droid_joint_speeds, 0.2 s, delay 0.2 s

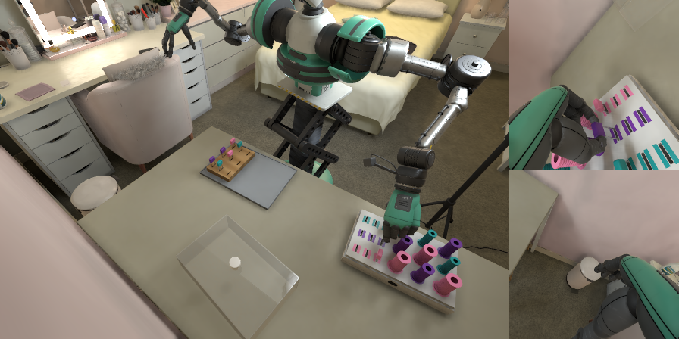R joints -4 63 48 129 74 -98 18, 382 -404 307, 0 0 -100, 100 0 0, 96, tips 15 -12 123, 21 106 124, 4 106 125, -13 107 122, -28 104 102. L joints 104 121 -112 114 52 -43 27, 331 605 94, -3 19 -98, -93 -36 -4, 10, tips 15 -29 124, 15 -64 125, 7 -45 63, -10 -43 56, -22 -41 51. Torso joints 236. Base. Camera 823 643 719, -42 -54 -73, -78 63 -2

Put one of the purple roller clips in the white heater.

[0.00, 0.00, 0.00, 0.00, 0.00, 0.00, 0.00, 0.00, 0.000, 0.000, 0.000, 0.000, 0.000, 0.000, 0.000, 0.000, 0.000, 0.000, 0.000, 0.000, 0.000, 0.000, 0.000, 0.00, -0.06, -0.17, -0.06, -0.17, 0.13, 0.17, 1.00, 0.000, 0.000, 0.000, 0.000, 0.000, 0.000, 0.000, 0.000, 0.000, 0.000, 0.000, 0.000, 0.000, 0.000, 0.000, 0.000, 0.000, 0.000, 0.00]
